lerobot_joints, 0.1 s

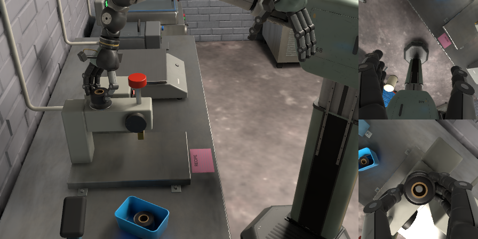R joints 120 52 -121 68 -70 14 -163, 679 -493 252, 35 -1 -94, -1 -100 0, 53, tips 0 -34 145, 23 27 146, 0 37 147, -23 32 146. L joints 158 -9 -133 72 -73 79 -116, 486 -11 500, 0 0 -100, 0 -100 0, 126, tips 0 76 145, 23 -74 147, 0 -74 147, -23 -74 147. Torso joints 821. Camera 1307 421 902, -60 -56 -57, -68 74 -1
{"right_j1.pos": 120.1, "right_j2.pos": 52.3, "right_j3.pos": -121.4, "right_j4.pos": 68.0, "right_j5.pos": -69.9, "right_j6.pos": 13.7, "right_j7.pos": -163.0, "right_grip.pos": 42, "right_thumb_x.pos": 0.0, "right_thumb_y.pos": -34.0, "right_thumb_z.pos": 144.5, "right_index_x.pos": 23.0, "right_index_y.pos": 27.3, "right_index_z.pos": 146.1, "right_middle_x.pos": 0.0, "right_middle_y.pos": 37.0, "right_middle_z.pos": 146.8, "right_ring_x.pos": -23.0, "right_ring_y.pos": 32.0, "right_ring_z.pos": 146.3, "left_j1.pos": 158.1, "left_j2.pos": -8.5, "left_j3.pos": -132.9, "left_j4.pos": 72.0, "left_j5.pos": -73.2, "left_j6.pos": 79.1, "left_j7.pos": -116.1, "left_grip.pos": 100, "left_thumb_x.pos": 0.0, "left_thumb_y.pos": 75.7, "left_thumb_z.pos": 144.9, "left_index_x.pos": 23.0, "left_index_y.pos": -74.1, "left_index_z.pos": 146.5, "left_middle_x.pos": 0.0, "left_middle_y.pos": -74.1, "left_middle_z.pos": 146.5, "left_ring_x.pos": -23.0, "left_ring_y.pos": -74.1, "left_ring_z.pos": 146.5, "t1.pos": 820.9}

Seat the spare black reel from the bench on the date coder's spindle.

{"right_j1.pos": 119.1, "right_j2.pos": 52.8, "right_j3.pos": -121.3, "right_j4.pos": 68.7, "right_j5.pos": -68.8, "right_j6.pos": 13.0, "right_j7.pos": -162.6, "right_grip.pos": 31, "right_thumb_x.pos": 0.0, "right_thumb_y.pos": -14.4, "right_thumb_z.pos": 139.7, "right_index_x.pos": 23.0, "right_index_y.pos": 20.6, "right_index_z.pos": 144.9, "right_middle_x.pos": 0.0, "right_middle_y.pos": 21.1, "right_middle_z.pos": 144.6, "right_ring_x.pos": -23.0, "right_ring_y.pos": 21.4, "right_ring_z.pos": 144.4, "left_j1.pos": 158.1, "left_j2.pos": -8.5, "left_j3.pos": -132.9, "left_j4.pos": 72.0, "left_j5.pos": -73.3, "left_j6.pos": 79.1, "left_j7.pos": -116.1, "left_grip.pos": 100, "left_thumb_x.pos": 0.0, "left_thumb_y.pos": 75.7, "left_thumb_z.pos": 144.9, "left_index_x.pos": 23.0, "left_index_y.pos": -74.1, "left_index_z.pos": 146.5, "left_middle_x.pos": 0.0, "left_middle_y.pos": -74.1, "left_middle_z.pos": 146.5, "left_ring_x.pos": -23.0, "left_ring_y.pos": -74.1, "left_ring_z.pos": 146.5, "t1.pos": 821.0}
